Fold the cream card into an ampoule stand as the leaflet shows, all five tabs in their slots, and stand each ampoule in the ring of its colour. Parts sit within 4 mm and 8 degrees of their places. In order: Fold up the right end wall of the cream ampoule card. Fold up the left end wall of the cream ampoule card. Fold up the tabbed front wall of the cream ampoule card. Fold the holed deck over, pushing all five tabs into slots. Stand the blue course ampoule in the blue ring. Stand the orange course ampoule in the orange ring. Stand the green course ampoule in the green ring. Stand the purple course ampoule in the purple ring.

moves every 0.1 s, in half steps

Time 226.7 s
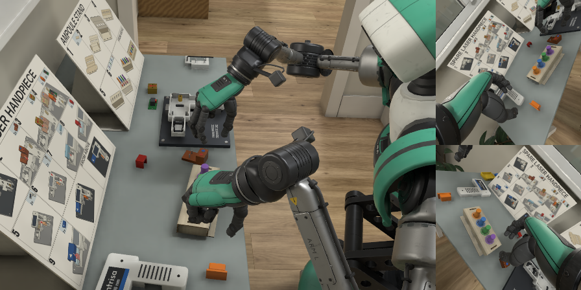C540 R507648437499600496410497457038t515521625i524573625m507574626r490540566l478539559e569639516 L508640365500600500584500446044t515483624i524424626m506424626r490460566l478461559e568647303

R546466585504512498500i500501500e546480559
R544468581504512498500t500497500i500503500m500503500e548482551
R539472571504512498500t500499500i500501500m500501500e543484541
R530480554504508498500t500498500i500502500m500502500
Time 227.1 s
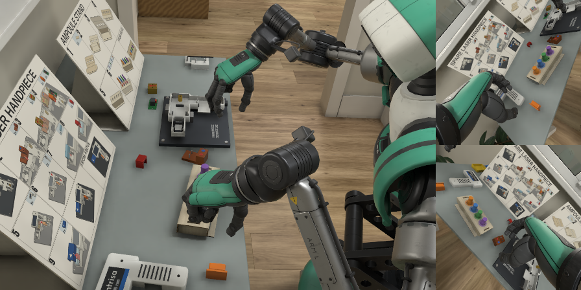C540 R517640455499600498406499467043t515518625i524576625m507576626r490540566l478539559e579636527 L508640365499600500584500446044t515483624i524424626m506424626r490460566l478461559e569647303

R521488537504506498500
R509492519
hold
hold
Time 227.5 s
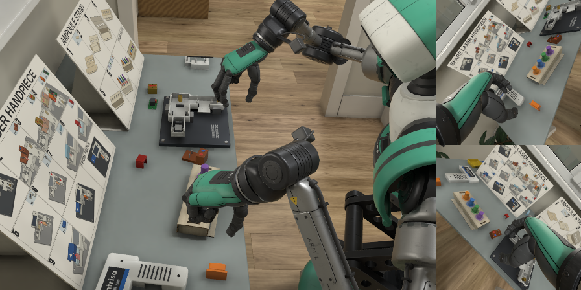C540 R519639461500600500405500469046t515517625i524577625m507577626r490540566l478539559e582635530 L508640365500600500584500446044t515483624i524424626m506424626r490460566l478461559e568647303

hold
R502500500
hold
hold
hold
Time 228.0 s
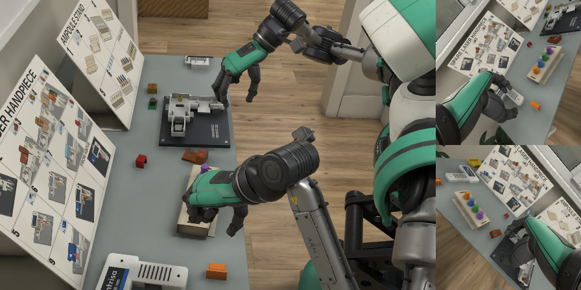C540 R520639461500600500405500469046t515517625i524577625m507577626r490540566l478539559e582635530 L508640365500600500584500446044t515483624i524424626m506424626r490460566l478461559e568647303

hold
hold
hold
hold
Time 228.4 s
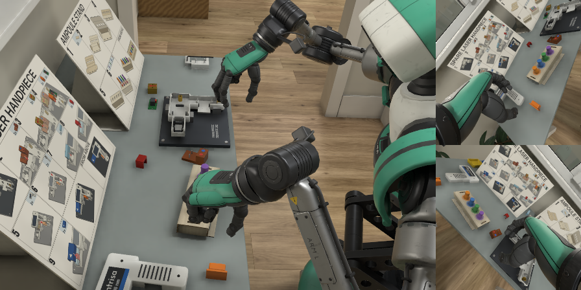C540 R520639461500600500405500469046t515517625i524577625m507577626r490540566l478539559e582635530 L508640365500600500584500446044t515483624i524424626m506424626r490460566l478461559e568647303

hold
hold
hold
hold
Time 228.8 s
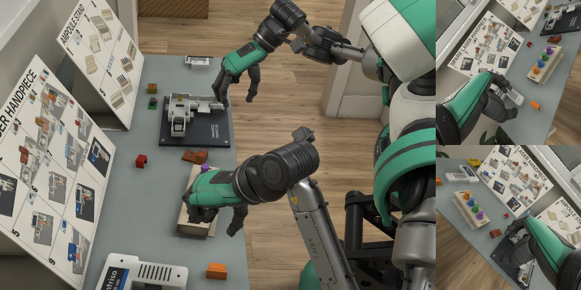C540 R520639461500600500405500469046t515517625i524577625m507577626r490540566l478539559e582635530 L508640365500600500584500446044t515483624i524424626m506424626r490460566l478461559e568647303

done
